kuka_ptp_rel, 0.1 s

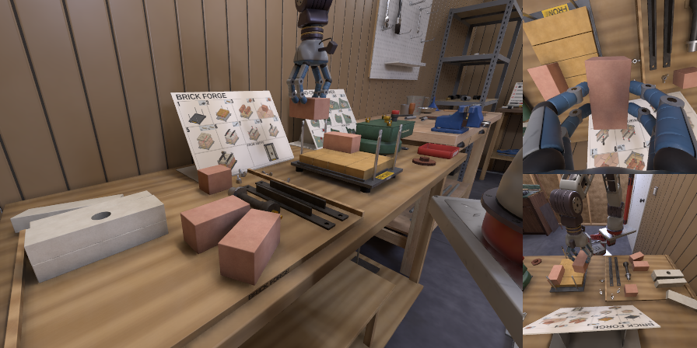R joints 53 29 95 0 57 -102, 603 -458 1067, 0 0 -100, 66 75 0, 50, tips 18 -34 146, 18 32 146, -18 32 146, -18 -34 146. Torso joints 457. Base. Camera 501 288 1096, 30 -89 -34, -95 -32 -1

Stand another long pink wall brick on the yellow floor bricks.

PTP_REL {A1 1.40, A2 0.29, A3 -0.58, A4 0.07, A5 0.06, A6 -4.19}
GRIP(35.5)
